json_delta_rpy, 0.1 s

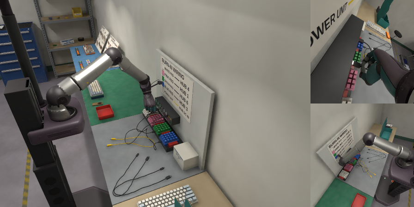R 615 109 951, 14 3 -99, -18 -98 -5, 0, tips 15 40 106, 19 53 108, 7 46 62, -10 43 55, -22 42 50. Base. Camera 150 -1076 1838, 31 78 -54, 92 -38 -2

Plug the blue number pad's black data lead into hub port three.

{"arm": {"position": {"x": 2.0, "y": 0.3, "z": 0.1}}}
